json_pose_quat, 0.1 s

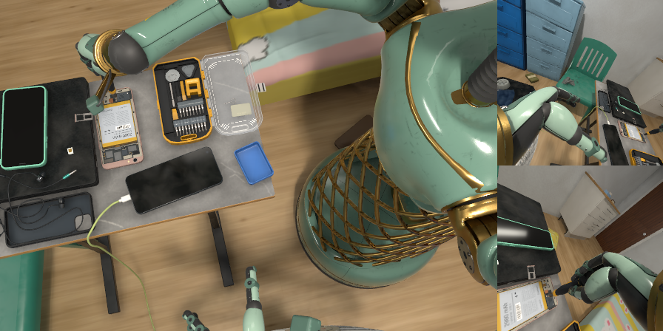R 543 -238 115, 5 -3 -100, 53 -84 5, 5, tips 12 30 104, 20 49 105, 6 47 105. L 425 166 212, 19 -87 -45, -88 -35 32, 81, tips 13 10 103, 18 -89 104, 3 -89 105. Camera 398 200 853, -7 -29 -95, -97 22 0
{"right": {"position": [0.543, -0.238, 0.115], "rotation": [0.022, 0.960, 0.279, 0.017], "gripper": 0.005, "thumb": [0.012, 0.030, 0.104], "index": [0.020, 0.049, 0.105], "middle": [0.006, 0.047, 0.105]}, "left": {"position": [0.425, 0.166, 0.212], "rotation": [0.399, 0.747, -0.407, 0.341], "gripper": 0.081, "thumb": [0.013, 0.010, 0.103], "index": [0.018, -0.089, 0.104], "middle": [0.003, -0.089, 0.105]}}

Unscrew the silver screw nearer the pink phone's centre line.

{"right": {"position": [0.545, -0.239, 0.114], "rotation": [0.021, 0.960, 0.279, 0.017], "gripper": 0.000, "thumb": [0.014, 0.039, 0.102], "index": [0.019, 0.044, 0.103], "middle": [0.005, 0.043, 0.103]}}
